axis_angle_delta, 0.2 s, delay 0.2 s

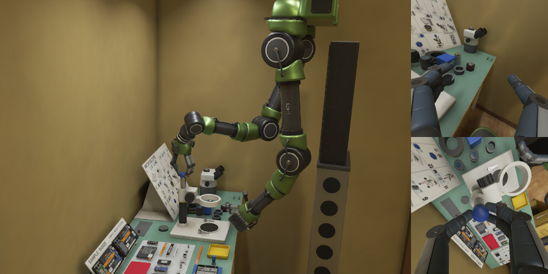R 491 95 1042, -7 0 -100, -97 22 7, 19, tips 0 -18 144, 12 18 146, -12 17 146. L 258 -30 887, 51 -85 -17, -84 -53 12, 102, tips 0 60 145, 12 -59 147, -12 -59 146. Base. Camera -105 1579 1591, 31 -92 -23, -95 -32 3

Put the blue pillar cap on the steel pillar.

right position: -0.1 0.0 -1.5; gripper: 0.4; thumb: 0.0 3.1 -1.6; index: 0.0 -3.0 -1.5; middle: 0.0 -3.1 -1.6
left position: -0.1 0.0 0.0; gripper: 10.2; thumb: 0.0 0.0 0.0; index: 0.0 0.0 0.0; middle: 0.0 0.0 0.0
base: 0.0 0.0 0.0
